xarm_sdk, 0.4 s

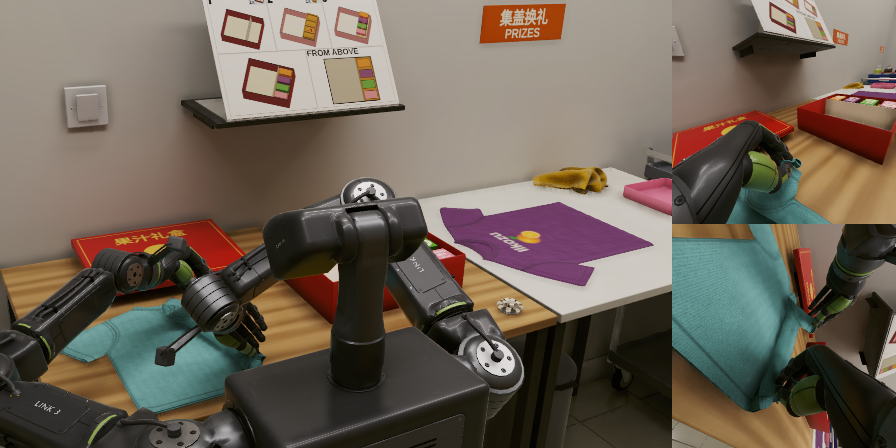R 390 -23 46, 0 -61 -79, 100 -1 1, 0, tips 16 44 122, 21 57 125, 4 55 124, -12 52 122, -27 54 110. L 572 -18 86, -1 -67 -74, -86 39 -34, 0, tips 16 -44 122, 21 -57 125, 4 -56 124, -13 -52 122, -27 -54 109. Base. Camera -644 434 731, 80 -47 -37, -50 -87 4
right.set_servo_cartesian([389.6, -23.3, 45.7, 179.6, 37.5, 89.2])
right.set_gripper_position(0)
right.move_thumb(15.8, 44.1, 121.8)
right.move_index(20.7, 57.3, 125.0)
right.move_middle(3.8, 55.0, 124.2)
right.move_ring(-12.1, 52.4, 121.8)
right.move_little(-27.4, 54.2, 109.7)
left.set_servo_cartesian([571.8, -18.5, 85.5, -155.6, -35.3, -129.2])
left.set_gripper_position(0)
left.move_thumb(15.8, -43.8, 121.7)
left.move_index(21.0, -57.3, 125.0)
left.move_middle(4.5, -55.7, 123.7)
left.move_ring(-12.6, -52.3, 121.9)
left.move_little(-27.2, -54.2, 109.5)
base.move(0.0, 0.0, 0.0)

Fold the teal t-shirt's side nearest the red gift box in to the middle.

right.set_servo_cartesian([389.7, -39.5, 46.1, 180.0, 31.1, 89.4])
right.move_thumb(16.9, 53.5, 117.9)
right.move_index(20.6, 49.3, 122.3)
right.move_middle(3.9, 53.2, 123.3)
right.move_ring(-12.1, 52.8, 121.8)
right.move_little(-27.3, 54.1, 109.7)
left.set_servo_cartesian([569.0, -52.1, 88.0, -160.7, -28.2, -127.2])
left.set_gripper_position(5)
left.move_thumb(16.7, -52.5, 118.3)
left.move_index(20.4, -48.5, 121.9)
left.move_middle(4.2, -54.6, 123.4)
left.move_ring(-12.6, -52.8, 121.9)
left.move_little(-27.1, -54.2, 109.5)
